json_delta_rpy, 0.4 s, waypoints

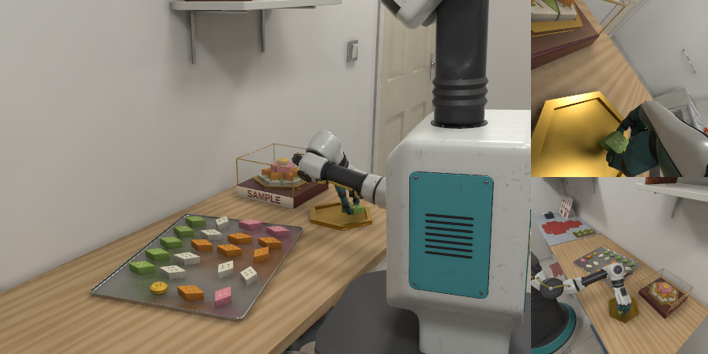R 346 -690 31, -25 3 -97, -15 -99 1, 16, tips 16 25 125, 15 69 126, 6 44 66, -10 41 59, -21 41 54. Base. Camera -70 738 610, 41 -86 -32, -90 -43 -2

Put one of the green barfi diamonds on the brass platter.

{"arm": {"position": {"x": 0.1, "y": -0.2, "z": -9.9}, "rotation": {"roll": -0.3, "pitch": 0.0, "yaw": 0.1}, "grip": 0.01, "thumb": {"thumb_x": 0.0, "thumb_y": 2.0, "thumb_z": 0.0}, "index": {"index_x": 0.0, "index_y": -2.0, "index_z": 0.0}, "middle": {"middle_x": 0.0, "middle_y": 0.0, "middle_z": -0.1}, "ring": {"ring_x": -0.2, "ring_y": 0.2, "ring_z": -0.3}, "little": {"little_x": 0.5, "little_y": 0.0, "little_z": 0.0}}, "base": {"forward": 0.1, "left": 0.1, "turn_left": 0.0}}
